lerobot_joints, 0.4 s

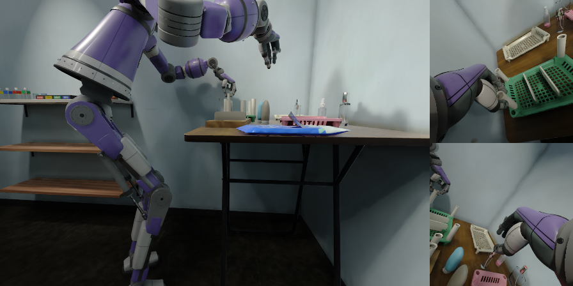R joints 27 51 3 122 65 -40 -8, 517 -232 1001, 50 29 -82, 71 41 58, 24, tips 15 27 125, 23 66 125, 6 67 126, -10 40 66. L joints 68 46 -36 94 53 -69 10, 589 244 912, 0 0 -100, -95 33 0, 14, tips 14 -31 124, 24 -58 126, 6 -61 125, -10 -43 56. Torso joints 436. Base. Camera -24 -887 806, 41 90 -16, 91 -41 0
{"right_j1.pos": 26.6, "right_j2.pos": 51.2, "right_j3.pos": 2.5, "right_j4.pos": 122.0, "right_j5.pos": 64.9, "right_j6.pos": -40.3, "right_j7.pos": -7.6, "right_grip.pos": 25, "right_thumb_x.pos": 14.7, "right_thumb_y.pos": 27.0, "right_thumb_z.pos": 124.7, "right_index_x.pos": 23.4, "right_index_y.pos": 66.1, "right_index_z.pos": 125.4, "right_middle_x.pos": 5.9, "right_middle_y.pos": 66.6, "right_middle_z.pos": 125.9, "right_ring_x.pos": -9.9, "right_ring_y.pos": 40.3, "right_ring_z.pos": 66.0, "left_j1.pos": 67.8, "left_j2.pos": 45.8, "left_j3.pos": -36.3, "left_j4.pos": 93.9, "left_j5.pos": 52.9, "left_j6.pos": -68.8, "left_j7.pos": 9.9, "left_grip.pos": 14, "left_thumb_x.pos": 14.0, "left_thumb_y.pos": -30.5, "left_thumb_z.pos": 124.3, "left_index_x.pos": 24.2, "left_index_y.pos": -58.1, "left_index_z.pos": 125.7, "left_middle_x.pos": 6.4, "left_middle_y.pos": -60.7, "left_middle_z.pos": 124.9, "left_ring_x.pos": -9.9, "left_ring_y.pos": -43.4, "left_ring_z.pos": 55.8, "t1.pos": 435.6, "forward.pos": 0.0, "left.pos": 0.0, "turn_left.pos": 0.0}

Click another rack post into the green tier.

{"right_j1.pos": 26.6, "right_j2.pos": 51.2, "right_j3.pos": 2.5, "right_j4.pos": 122.0, "right_j5.pos": 64.9, "right_j6.pos": -40.3, "right_j7.pos": -7.6, "right_grip.pos": 26, "right_thumb_x.pos": 14.7, "right_thumb_y.pos": 26.7, "right_thumb_z.pos": 124.8, "right_index_x.pos": 23.4, "right_index_y.pos": 66.1, "right_index_z.pos": 125.4, "right_middle_x.pos": 5.8, "right_middle_y.pos": 66.7, "right_middle_z.pos": 125.9, "right_ring_x.pos": -9.8, "right_ring_y.pos": 40.3, "right_ring_z.pos": 66.1, "left_j1.pos": 66.7, "left_j2.pos": 45.9, "left_j3.pos": -35.7, "left_j4.pos": 87.6, "left_j5.pos": 54.1, "left_j6.pos": -64.6, "left_j7.pos": 5.1, "left_grip.pos": 0, "left_thumb_x.pos": 16.9, "left_thumb_y.pos": -48.5, "left_thumb_z.pos": 118.9, "left_index_x.pos": 22.0, "left_index_y.pos": -48.7, "left_index_z.pos": 122.2, "left_middle_x.pos": 6.2, "left_middle_y.pos": -53.3, "left_middle_z.pos": 122.0, "left_ring_x.pos": -9.9, "left_ring_y.pos": -43.5, "left_ring_z.pos": 55.8, "t1.pos": 435.6, "forward.pos": 0.0, "left.pos": 0.0, "turn_left.pos": 0.0}
